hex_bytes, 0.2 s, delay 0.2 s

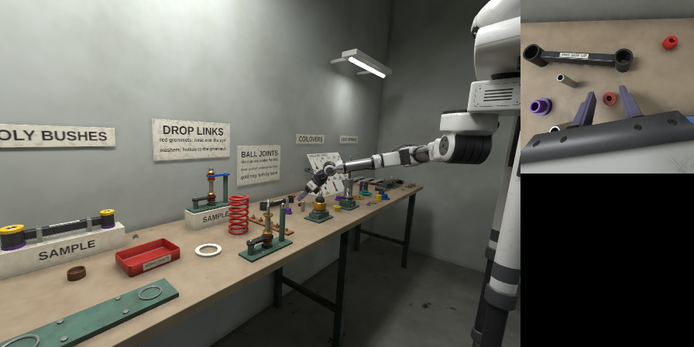R 231 331 1301, -57 77 28, 45 0 89, 42. Base. Camera 1119, 0 15 99, 100 -2 0

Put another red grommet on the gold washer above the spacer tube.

7D58028338008008009DC800800800
